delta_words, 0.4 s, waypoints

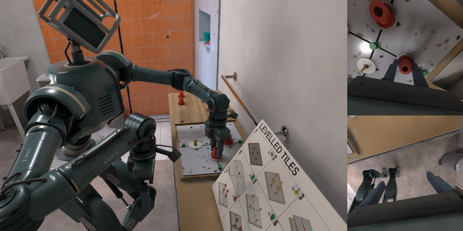R -98 506 519, -1 100 0, 1 0 -100, 110. L 141 580 793, 0 100 0, 34 0 -94, 37. Base. Camera 635, -2 46 89, 100 5 0

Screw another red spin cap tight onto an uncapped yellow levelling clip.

R right 0 tipaway 1 L up 1 ccw 52 B500500500
